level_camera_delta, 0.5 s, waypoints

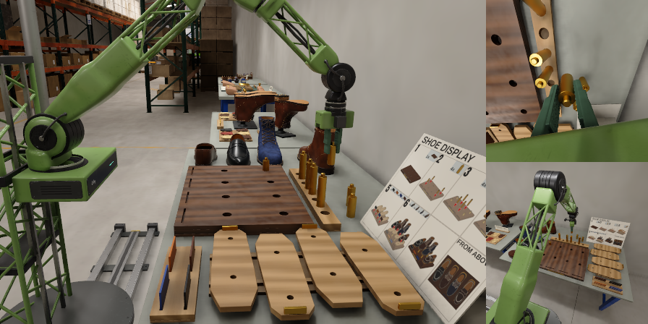R 290 310 1127, 0 100 0, 96 0 28, 24. Base. Camera 467, 0 29 96, 100 -1 0

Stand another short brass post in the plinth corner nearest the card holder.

R480467478500488500492
